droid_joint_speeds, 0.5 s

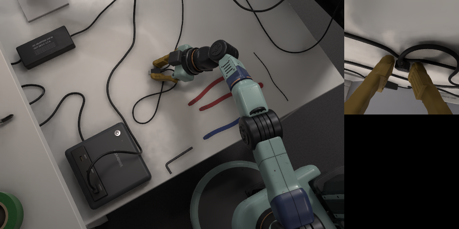R joints 101 78 33 49 57 92, 104 -507 18, 56 -43 -71, 61 80 0, 22. Torso joints 577. Camera 252 -177 895, -13 -22 -97, -88 48 1

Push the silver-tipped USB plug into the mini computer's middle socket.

[0.00, 0.00, 0.00, 0.00, 0.00, 0.00, 1.00, 0.000]
